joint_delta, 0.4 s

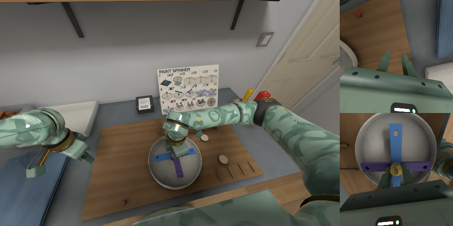R joints 72 30 -90 121 -149 110 134, 332 -82 114, 0 0 -100, -98 -21 0, 29. L joints 95 64 -105 129 109 -94 63, 356 263 168, 0 0 -100, 51 86 0, 32. Torso joints 385. Base. Head -12 47. Camera 128 -16 601, 67 -14 -73, -20 -98 0

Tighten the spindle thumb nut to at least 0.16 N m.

R512499488497511492454515 B500500500
